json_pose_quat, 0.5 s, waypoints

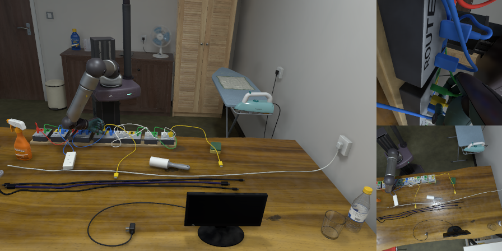R 270 -102 823, 35 82 -46, -93 38 -4, 1, tips 17 35 107, 18 57 109, 7 45 62, -10 43 56, -22 42 51. Base. Camera 1828 -489 1647, -77 48 -43, 50 87 7
{"arm": {"position": [0.270, -0.102, 0.823], "rotation": [0.441, -0.484, 0.703, 0.278], "gripper": 0.001, "thumb": [0.017, 0.035, 0.107], "index": [0.018, 0.057, 0.109], "middle": [0.007, 0.045, 0.062], "ring": [-0.010, 0.043, 0.056], "little": [-0.022, 0.042, 0.051]}, "base": [0.000, 0.000, 0.000]}

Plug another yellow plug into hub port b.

{"arm": {"position": [0.271, -0.102, 0.816], "rotation": [0.442, -0.485, 0.702, 0.276], "gripper": 0.000, "thumb": [0.021, 0.058, 0.092], "index": [0.024, 0.034, 0.091], "middle": [0.007, 0.045, 0.063], "ring": [-0.011, 0.043, 0.056]}}
